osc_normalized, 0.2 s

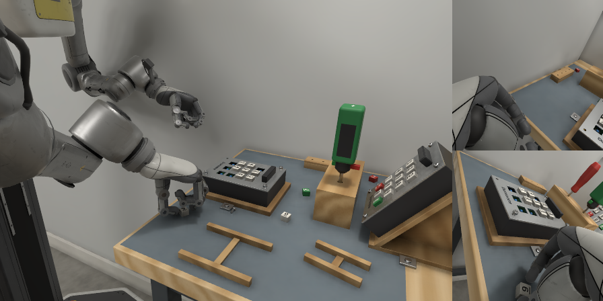R 362 -205 890, 9 2 -100, 98 17 9, 10, tips 17 32 122, 18 70 124, 7 47 80, -11 44 71. L 395 81 980, 21 -69 -69, -92 -38 9, 3, tips 17 -36 122, 18 -65 124, 7 -47 81, -11 -44 71. Base. Camera 361 -742 1230, 15 92 -36, 99 -16 1

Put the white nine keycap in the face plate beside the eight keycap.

[0.000, 0.000, 0.000, 0.000, 0.000, 0.000, 0.86, 0.004, 0.016, 0.000, 0.003, -0.022, 0.000, 0.000, 0.000, 0.000, 0.000, 0.000, 0.000, 0.000, 0.000, 0.000, 0.000, 0.000, 0.000, 0.93, 0.000, 0.000, 0.000, 0.000, 0.000, 0.000, 0.000, 0.000, 0.000, 0.000, 0.000, 0.000, 0.000, 0.000, 0.000]
